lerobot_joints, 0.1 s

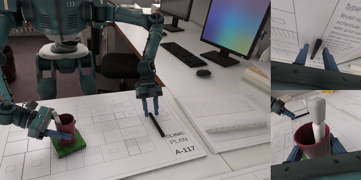R joints 67 11 -77 32 -32 52 -94, 664 5 80, 25 92 -32, 97 -26 1, 62. L joints 89 56 -114 88 59 -39 53, 597 351 31, 57 2 -82, -2 100 0, 38. Torso joints 316. Camera 1194 34 597, -78 30 -56, 31 95 8
{"right_j1.pos": 67.4, "right_j2.pos": 11.3, "right_j3.pos": -76.7, "right_j4.pos": 32.2, "right_j5.pos": -31.8, "right_j6.pos": 52.0, "right_j7.pos": -94.4, "right_grip.pos": 56, "left_j1.pos": 88.7, "left_j2.pos": 56.2, "left_j3.pos": -114.0, "left_j4.pos": 88.4, "left_j5.pos": 59.2, "left_j6.pos": -38.8, "left_j7.pos": 53.3, "left_grip.pos": 34, "t1.pos": 315.9}

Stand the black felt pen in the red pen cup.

{"right_j1.pos": 67.4, "right_j2.pos": 11.2, "right_j3.pos": -76.7, "right_j4.pos": 32.2, "right_j5.pos": -31.9, "right_j6.pos": 52.0, "right_j7.pos": -94.4, "right_grip.pos": 51, "left_j1.pos": 88.4, "left_j2.pos": 56.0, "left_j3.pos": -114.0, "left_j4.pos": 88.2, "left_j5.pos": 59.0, "left_j6.pos": -38.6, "left_j7.pos": 53.5, "left_grip.pos": 34, "t1.pos": 315.9}
